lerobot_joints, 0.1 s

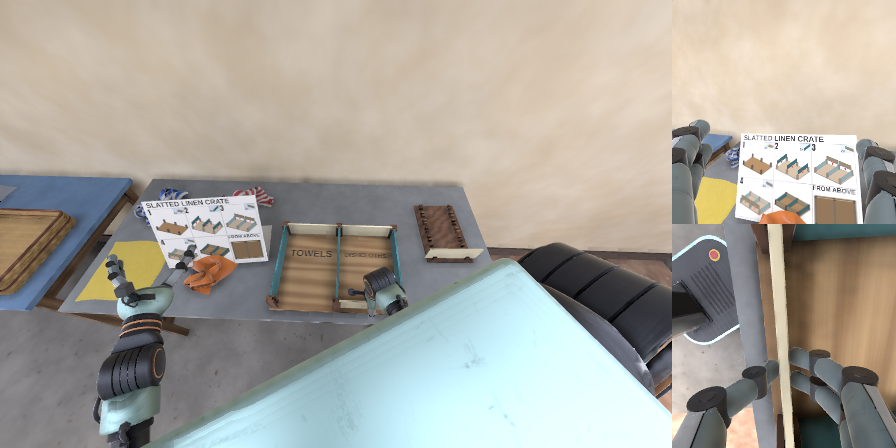R joints -25 -1 103 -2 -77 28, 274 -239 72, 3 -3 -100, 88 -47 4, 6, tips 0 -12 146, 12 11 146, -12 12 146. L joints -25 15 128 1 -15 92, 509 250 434, 99 -11 -5, -11 -98 -17, 126, tips 0 75 145, 12 -74 147, -12 -74 147. Torso joints 931. Base. Head -25 55. Camera 116 -30 903, 52 -24 -82, -42 -91 0
{"right_j1.pos": -24.7, "right_j2.pos": -0.9, "right_j3.pos": 103.5, "right_j4.pos": -2.3, "right_j5.pos": -77.2, "right_j6.pos": 28.0, "right_grip.pos": 5, "right_thumb_x.pos": 0.0, "right_thumb_y.pos": -11.6, "right_thumb_z.pos": 145.5, "right_index_x.pos": 11.5, "right_index_y.pos": 11.5, "right_index_z.pos": 146.4, "right_middle_x.pos": -11.5, "right_middle_y.pos": 11.7, "right_middle_z.pos": 146.0, "left_j1.pos": -25.4, "left_j2.pos": 14.6, "left_j3.pos": 128.5, "left_j4.pos": 1.4, "left_j5.pos": -14.9, "left_j6.pos": 92.3, "left_grip.pos": 100, "left_thumb_x.pos": 0.0, "left_thumb_y.pos": 75.1, "left_thumb_z.pos": 145.4, "left_index_x.pos": 11.5, "left_index_y.pos": -74.1, "left_index_z.pos": 146.5, "left_middle_x.pos": -11.5, "left_middle_y.pos": -74.1, "left_middle_z.pos": 146.5, "t1.pos": 931.2, "forward.pos": 0.0, "left.pos": 0.0, "turn_left.pos": 0.0, "pan.pos": -25.0, "tilt.pos": 54.9}

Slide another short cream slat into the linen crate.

{"right_j1.pos": -24.7, "right_j2.pos": -0.9, "right_j3.pos": 103.4, "right_j4.pos": -2.3, "right_j5.pos": -77.3, "right_j6.pos": 28.0, "right_grip.pos": 14, "right_thumb_x.pos": 0.0, "right_thumb_y.pos": -19.6, "right_thumb_z.pos": 145.5, "right_index_x.pos": 11.5, "right_index_y.pos": 19.5, "right_index_z.pos": 146.4, "right_middle_x.pos": -11.5, "right_middle_y.pos": 19.7, "right_middle_z.pos": 146.0, "left_j1.pos": -25.4, "left_j2.pos": 14.7, "left_j3.pos": 128.5, "left_j4.pos": 1.3, "left_j5.pos": -14.9, "left_j6.pos": 92.3, "left_grip.pos": 100, "left_thumb_x.pos": 0.0, "left_thumb_y.pos": 75.2, "left_thumb_z.pos": 145.4, "left_index_x.pos": 11.5, "left_index_y.pos": -74.1, "left_index_z.pos": 146.5, "left_middle_x.pos": -11.5, "left_middle_y.pos": -74.1, "left_middle_z.pos": 146.5, "t1.pos": 931.3, "forward.pos": 0.1, "left.pos": -0.2, "turn_left.pos": 0.0, "pan.pos": -24.9, "tilt.pos": 54.9}
